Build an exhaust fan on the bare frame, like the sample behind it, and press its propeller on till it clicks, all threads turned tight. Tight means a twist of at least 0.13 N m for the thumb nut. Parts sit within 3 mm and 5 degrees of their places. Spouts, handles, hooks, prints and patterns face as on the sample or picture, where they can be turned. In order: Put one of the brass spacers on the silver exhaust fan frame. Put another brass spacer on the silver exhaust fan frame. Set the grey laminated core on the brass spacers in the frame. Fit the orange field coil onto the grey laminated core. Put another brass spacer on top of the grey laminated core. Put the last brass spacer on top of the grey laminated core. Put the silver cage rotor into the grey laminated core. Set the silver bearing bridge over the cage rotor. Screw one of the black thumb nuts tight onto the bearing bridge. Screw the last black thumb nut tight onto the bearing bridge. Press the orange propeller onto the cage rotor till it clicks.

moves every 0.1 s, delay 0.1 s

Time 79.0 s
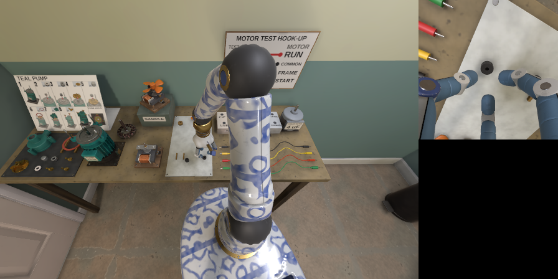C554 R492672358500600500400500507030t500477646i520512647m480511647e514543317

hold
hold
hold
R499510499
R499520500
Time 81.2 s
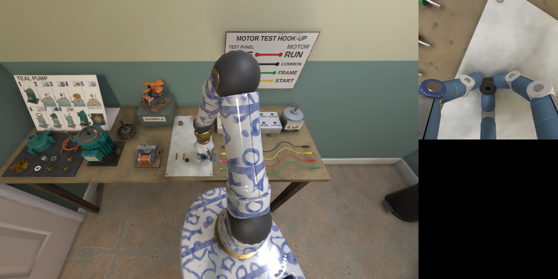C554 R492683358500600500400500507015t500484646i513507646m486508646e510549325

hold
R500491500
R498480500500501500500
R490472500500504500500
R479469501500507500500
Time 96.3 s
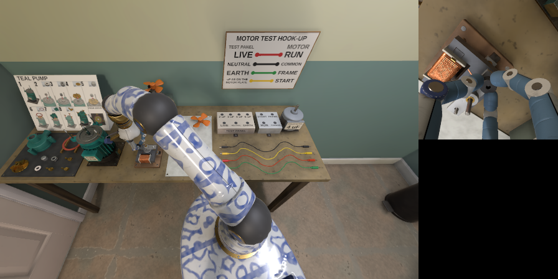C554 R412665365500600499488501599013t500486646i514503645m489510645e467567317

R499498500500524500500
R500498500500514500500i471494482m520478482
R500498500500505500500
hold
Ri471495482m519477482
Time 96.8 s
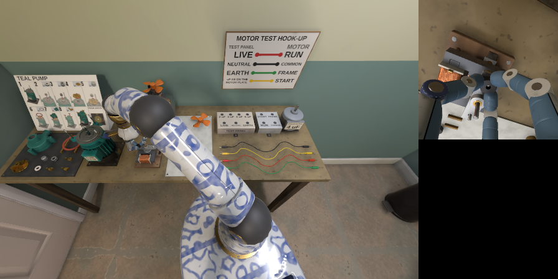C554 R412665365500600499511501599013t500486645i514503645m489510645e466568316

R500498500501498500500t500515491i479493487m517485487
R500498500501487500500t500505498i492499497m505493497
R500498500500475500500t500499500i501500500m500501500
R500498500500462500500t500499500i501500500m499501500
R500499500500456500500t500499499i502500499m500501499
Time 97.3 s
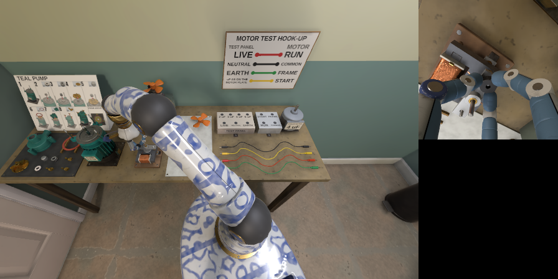C554 R412665366500600500474500597018t500483646i516505646m486511646e468567318

R500499500500471500500t500499499i502500499m500501499
R500500500500488500500t500500499i501500499
R500500499500482500500
R501500500500469500500
R501500500500464500500
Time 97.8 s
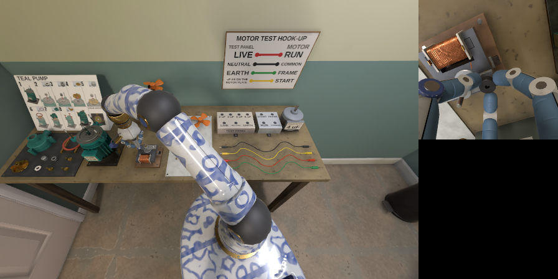C554 R412665366500600500430500572020t500482645i517505645m486511645e470567321

R500500500500467500500
R500500500500480500500m501500500
hold
hold
Rt500497501i499504502m499497501
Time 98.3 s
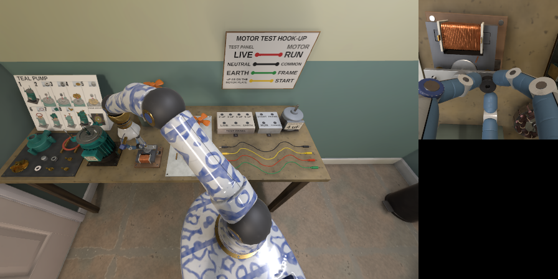C554 R412665365500600500411500546020t500482645i517505645m486512646e472567322

Ri497503502m501496501
Rm499498501
Ri498500500
Rt500510496i488493493m512492493
Rt500520490i477487483m524485483
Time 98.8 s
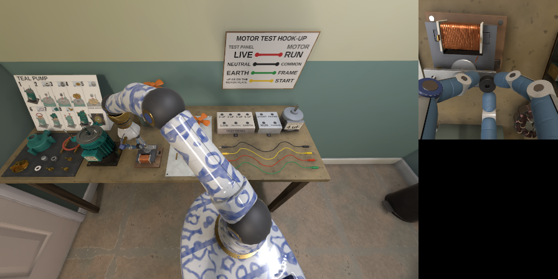C554 R412665365500600500411500546018t500481646i513508646m486509646e472567322

Rt500525485i470483475m531481474
Rt500520488i474485480m527483479
Rt500521488i474485480m526481479
Rt500522487i472484478m526480478
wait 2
R501498500500511500500
R501498500500522500500
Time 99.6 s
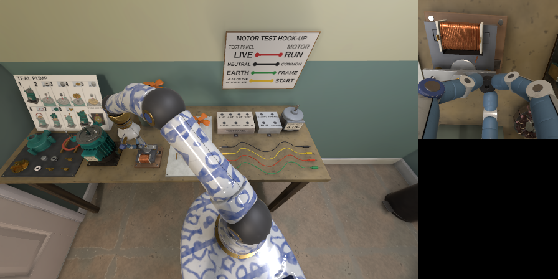C554 R412665365500600500415500552013t500484644i512506644m490510645e471568322

R501498500500526500500
R501498500500526500500i471487478m524477478
R501499500500526500500
R501499499500526500500i470491478m521475478
R501499499500526500500
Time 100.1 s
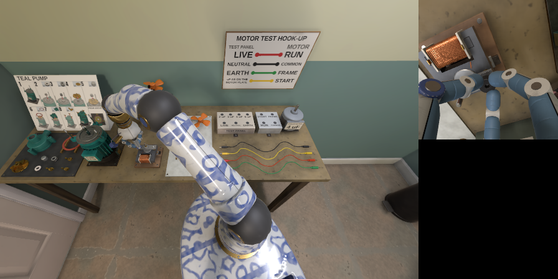C554 R412665366500600500449500586010t500487643i513501644m493512644e469567319

R501501500500526499500t500516491i471495481m519475481
R501502499500527499500t500514492i474491481m522480481
R501502499500527500500t500515491i473491480m522480480
R501502499500526500500t500516490i472490479m523480478
R500502499500524500500
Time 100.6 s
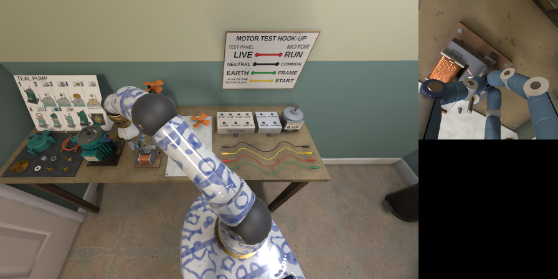C554 R412664366500600500497500600009t500489642i514499644m496512643e467567317

R500502499500516500500
hold
hold
R500500500
hold
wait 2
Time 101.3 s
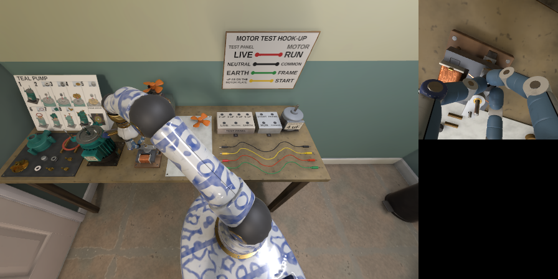C554 R412664366500600500511500599009t500490642i514498644m497513643e466567316

R499501500500487500500t500515491i471491479m520479480
R499502499500473500500t500511494i476493484m516482484
R500502499500461500500t500501500i490501495m503490495
R501503498500456500500t500491504i503509502m490498502
R506503490500471500500t500489505i507511503m487501503
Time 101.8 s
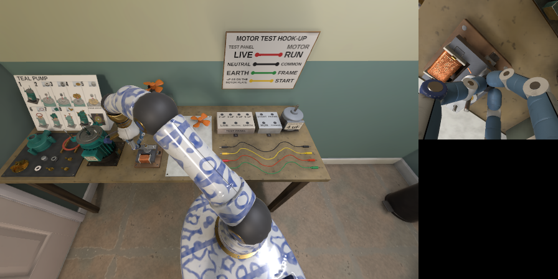C554 R412664366500600500459500591009t500489642i512501643m492512644e469567319

R511504486500489500500t500486506i510510504m487500503
R509503499t500492503i508509503m487496503
R504503517t500498500i503504501m488491502
R497501520t500501499i499501500m497495500
R491500511m502499500
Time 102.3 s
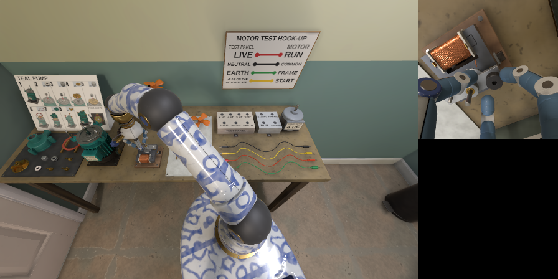C554 R414665368500600500450500587032t500477647i522512647m477511647e470567320

R482499496t500501500i497499500m504500500
R480499487500500500500i498499500
R493500483i499499500
R514500485t500503499
R520499493t500501500
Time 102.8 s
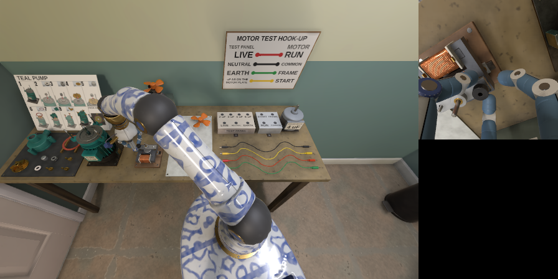C554 R411665363500600500450500587030t500478647i519511647m483519648e469566318

R515500502m499491499
R507500515
R501500523
R496500511
R492499493500498500500t500501500i494503499m501499500
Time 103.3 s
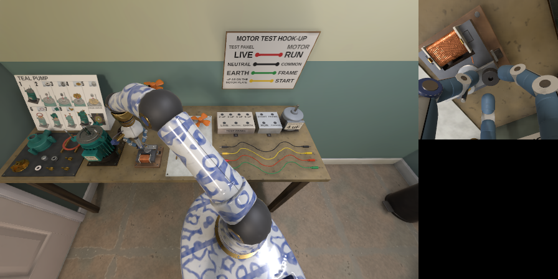C554 R414665368500600499450501587028t500479647i520510647m481511647e470568321

R493498488500484500500
R498499495501469500500i498499500
R501500501500464500500
R500500501500466500500
R500500500500479500500
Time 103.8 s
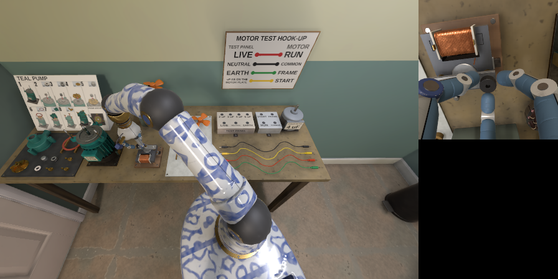C554 R412665366500600500414500551025t500480647i518510647m482510647e471568322

hold
hold
Rt500503500i497498500m503499500
Rt500505500i495497500m505498500
Rt500505500i495497500
Rt500503499i496498498m503498498
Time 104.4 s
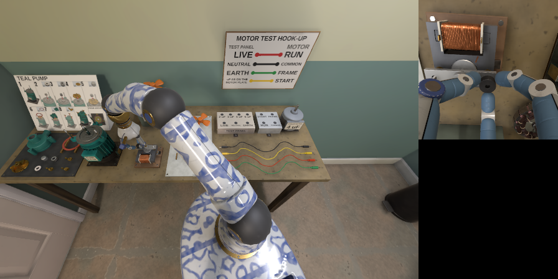C554 R412665365500600500411501546019t500483647i515508647m485509647e472568322

R500500500t500509495i489494493m511493493
Rt500514492i483490488m518489488
Rt500513493i485491490m516490490
Rt500514493i482490489m518489489
Rt500516491i481489487m520488487
Ri480489487m521488487
hold
R500499500500502500500i480488487
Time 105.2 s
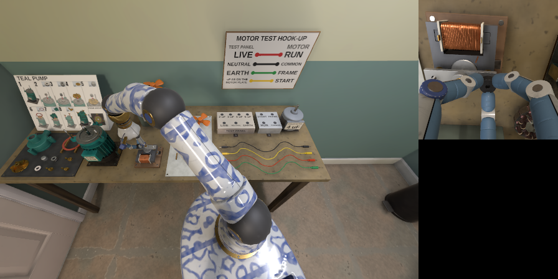C554 R412665365501600500411501546014t500485646i512507645m487508645e471568322

R500499500500511500500
R500499500500521500500
R500499500500525500500
R500499499500526500500i478490486m519487487
R500499500500526500500t500518490i476491485m519485486
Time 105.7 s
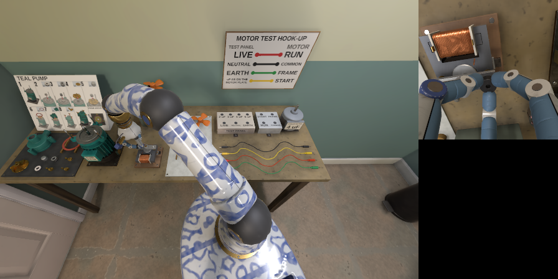C554 R412665366501600499430501571014t500485646i514504646m489510645e470568321

R500499500500526500500t500516492i477494487m517484488
R499499499500526500500m515483488
R499499500501526500500t500518490i473495484m516480485
R499499500501525500500t500519489i470495482m518477483
R500499500500526500500t500521487i468495480m520476481
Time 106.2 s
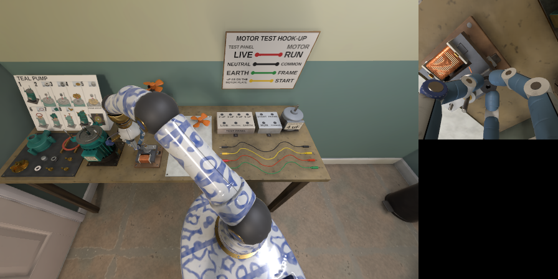C554 R412665366501600500473500596013t500486645i514501645m491511645e467567318

R500499500500526500500i469496481m519476482
R500499500500524500500t501520488i469497481m518475482
R500499500500515500500i469498481
Rt501520488i468498481m518474481
hold
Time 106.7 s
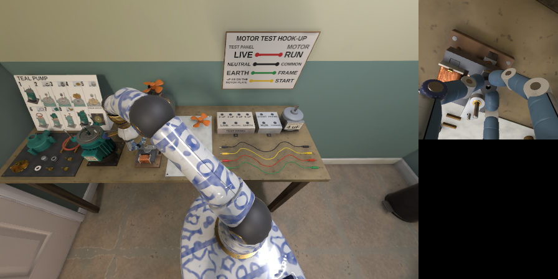C554 R412665365501600500511500599013t500486645i514501645m490511645e466568316

Rt501520488i468499481m518472481
R500498500500499500500t501515491i474496485m517479485
R500498500500488500500t500505497i491499496m506493496
R500499500500475500500t500499500i501500500m500501500
R500499500500462500500t500499500i501501500m499501500
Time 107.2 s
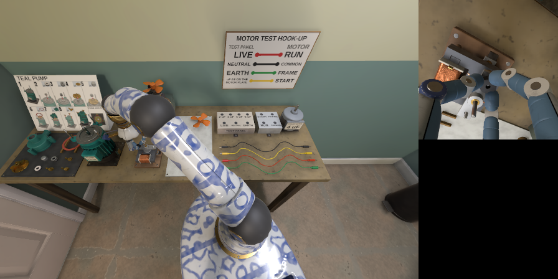C554 R412665366501600500491500600015t500484645i515502645m489512645e467568317

R500499500500457500500t500499500i501500500m499501500
R500499500500472500500t500499499i501500499m500501499
R500500500500487500500t500500499
R500500499500482500500t500501499i500499499
R501500500500470500500
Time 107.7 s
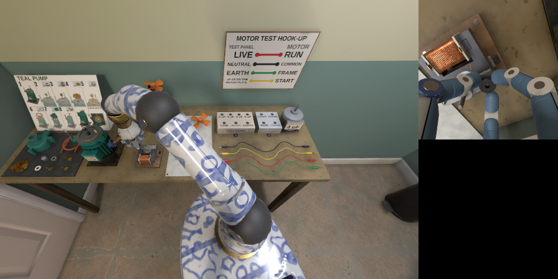C554 R412665365501600500441500581019t500482645i517503645m487513645e469567320

R501500501500464500500
R500500500499466500500
R500500500500480500500
R500500500500494500500
R500499500500499500500
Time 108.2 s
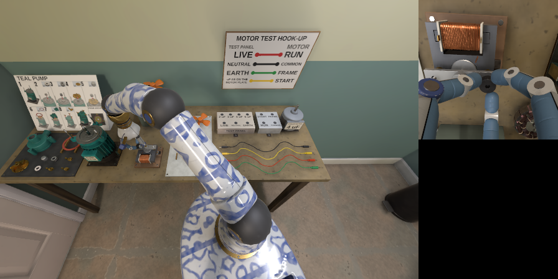C554 R412665366501600500411501546019t500482645i517503645m487513645e471568322

Rt500496502i498505502m497496502
Ri496504502m499495502
Ri496503501m500495501
Rt500501500i498501500m500498500
Rt500512495i487494492m513492492
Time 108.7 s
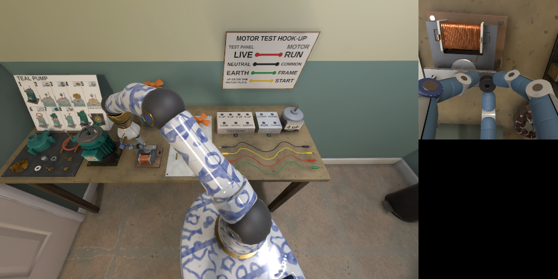C554 R412665366501600500411501546020t500479647i514507647m485509647e471568322

Rt500522489i475487482m524486482
Rt500525485i469483475m531482475
Rt500523486i470484476
Rt500522487
Ri471486477
hold
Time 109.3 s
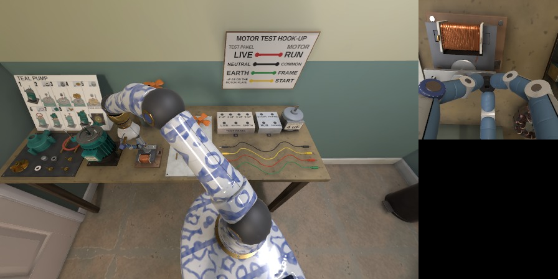C554 R412665365501600500411501546012t500485644i512505645m487507645e471568322

hold
R501501500500511500500
R501501500500522500500t500517491i476489483m526486481
R500501500500525500500t500512494i479492488m521487486
R500501500500526500500t500508496i483496491m515489490
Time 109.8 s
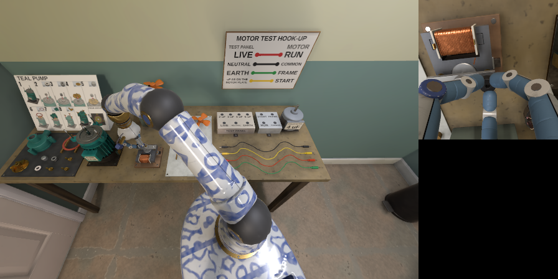C554 R412665365501600500426500568012t500486644i513503645m489510645e470567321

R500500500500526500500t500508497i483498492m513488491
R500500500500526500500t500509495i480499490m512486490
R500500500500526500500t500510495i477500489m512484490
R500500500500526500500t500511494i476501488m512482489
R500500500500526500500t500512494i474501487m511481489
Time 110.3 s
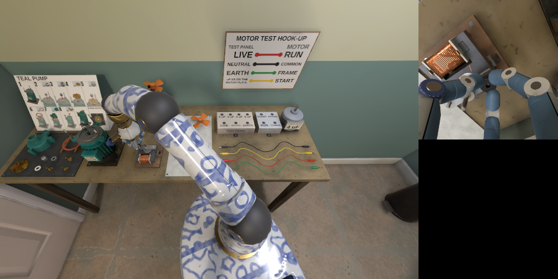C554 R412665366500600500468501595013t500485645i514501645m492512644e468567318

R500501500500525500500t500511494i476503489m509480490
R502502499500519500500t500505498i486506496m504482493
R503502499500512499500t500501500i492500497m506489495
R502502499500509499500t500501500i490499496m507488494
R502503499500509499500t500502500i489499495m508487494
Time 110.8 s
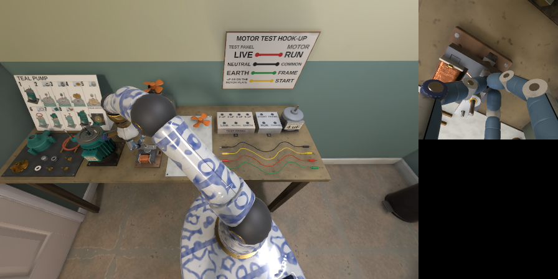C554 R412664366500600500500500600008t500490642i511501643m493513645e467567317

R502503499500509499500t500503499i488499494m508486493
R502503499500508499500t500504498i486498493m508486492
Rt500505498m509485492
R502503499500501500500t500505497i484498491m509484491
Rt500506497i483497491m510484491
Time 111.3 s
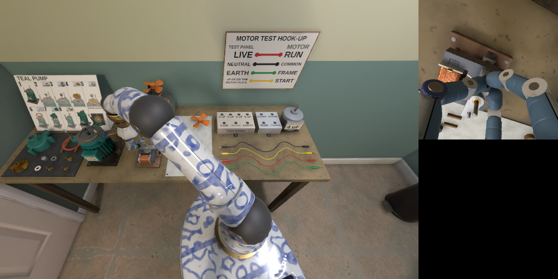C554 R412664366500600500511500599008t500490642i512499644m495513644e466567316

Rt500507497i482497490m511483490
R500500500500500500500t500508496i481496489m512483489
hold
Rt500510495i479496488m513482488
Rt500510494i478495486m513482486
R500500500t500511494m514481486
Rt500512493i477494484m514481485
Rt500513493i476494484m515481485
Rt500514492i475493483m515480484
Ri475491482m516482484
R501501499500492499500t500511493i478494485m513483487
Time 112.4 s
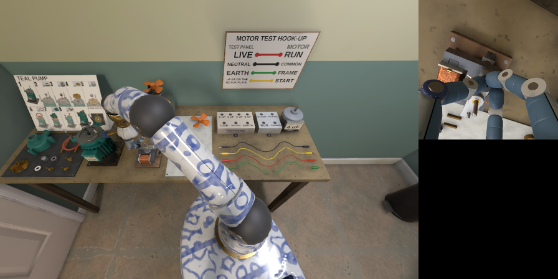C554 R412664366500600500511500599007t500489643i511499644m500513642e466567316

R501502498500480499500t500502499i490501494m501490496
R502503499500467499500t500492503i504509501m484501506
R503502500500456500500t500487505i509513504m479506509
R506502495500463500500t500485506i510509504m483507507
R510503487500483500500t500489504i506506503m482506507
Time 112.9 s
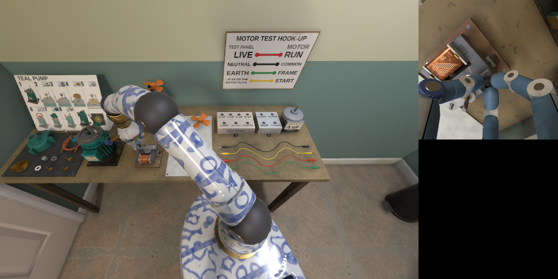C554 R412664364500600500454500589017t500480646i517508645m496509641e469566318

R510504495t500497501m481506508
R507505513499499499500t500501500m479501508
R502504521m476499508
R497504517m472504510
R487502504m490500502
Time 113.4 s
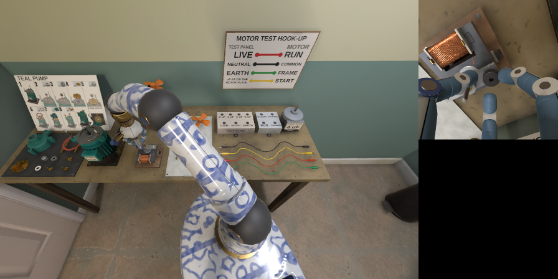C554 R414665368500600499450501587033t500478647i520511647m475514649e469568321

R479499490m504497499
R487499484t500503499m509497498
R507500484t500505498m508498498
R515499493t500502499
R508498505t500501500i499499500
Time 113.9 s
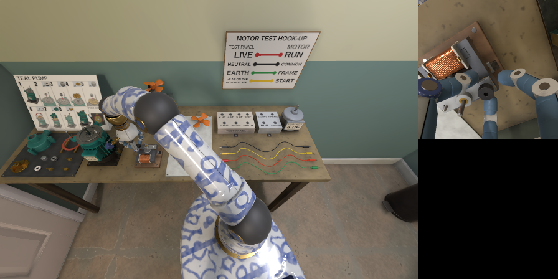C554 R412665363500600500450500587030t500479646i519511647m481517648e469566318

R501499508500490500500t500502499i496498498m504492497
R499500505500474500500t500506498i492495496m508493496
R500500502500465500500t500509496i488493494m512492494
R500500500500464500500t500500501i499500500m500499500
R501499500500474500500t500496502i505503503m497503502
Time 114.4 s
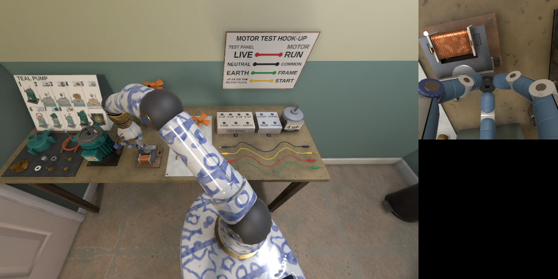C554 R412665365500600500416500555016t500483645i513508644m485507645e471568322

R501499500500489500500t500496502i506502503m496504503
R500500500m498503502
Rt500501500i501500500m500501500
R500500500500500500500t500505500i495497500m505497500
hold
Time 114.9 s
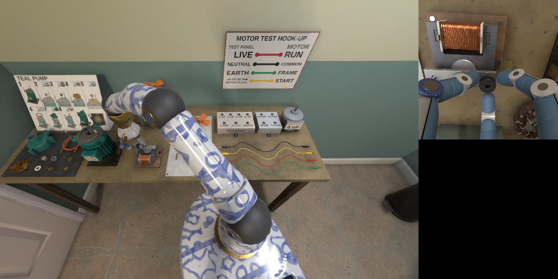C554 R412665366500600500411501546023t500481647i517510647m483510647e471568323

Rt500505500i495497500m505497500
Rt500504498i496498497m504498497
Rt500510494i489494492m512493492
Rt500515491i483490488m518490488
Rt500515492i482490489m518489488
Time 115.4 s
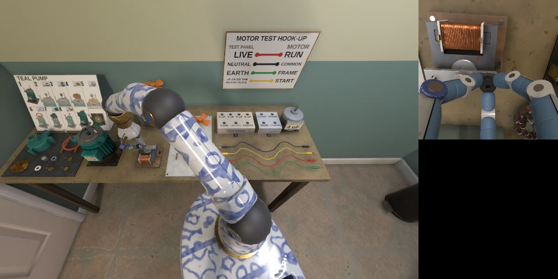C554 R412665365501600500411501546014t500485646i513507645m487508646e471568323

Rt500521488i476486483m525485482
Rt500524486i472484479m529483478
Rt500524485i472485478m529483476
Ri473486479m529484477
R500498500500507500500i474486480
R500498501500518500500
R500498501500524500500i473486479m529483477
R500498500500525500500i471487479m528481477
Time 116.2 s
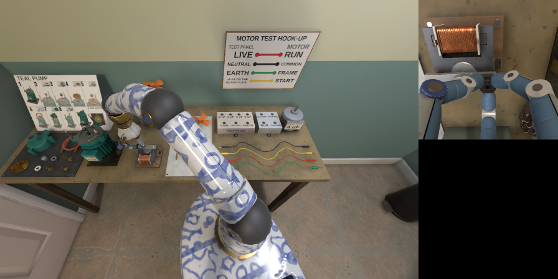C554 R412665366501600499421501561013t500485645i513504645m488509645e470568321

R500498500500526500500t500521488i473491482m524482481
R500498499500526500500t500522486i469492480m524479479
R499498499501526500500t500523485i467493478m523477478
R499498499501526500500t500523486i466495478m521475479
R498498499500522501500i465497479m519474480
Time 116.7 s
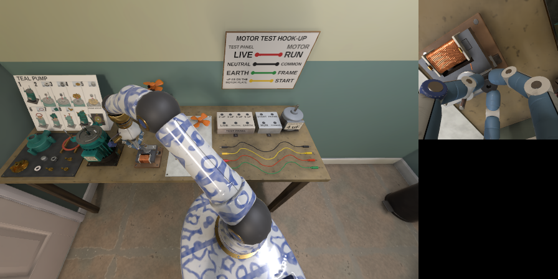C554 R413665366501600500459501591013t500486645i516500645m493512644e468567318

R498498500500515501500t500522487i465498479m518473479
R498498500500510500500t501522487i465499479m518472479
R498498500500509500500
R498498500500509500500t501522487i465501479m517471479
R498498499500509500500
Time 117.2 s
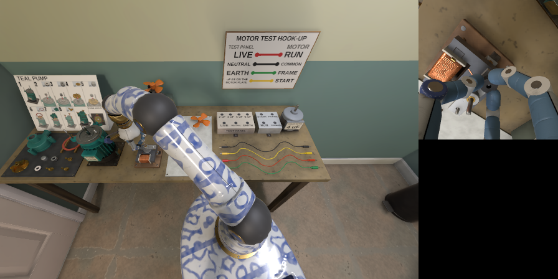C554 R413665366501600499483501599013t500486645i516500645m493512644e467568318

R498498499500509500500t501522487i464503480m516470480
R499498500501509501500t501522487m516469479
R500500500500498500500t501522487i464503480
Rt501522487i464502479m517469478
Rt502522486m517470478
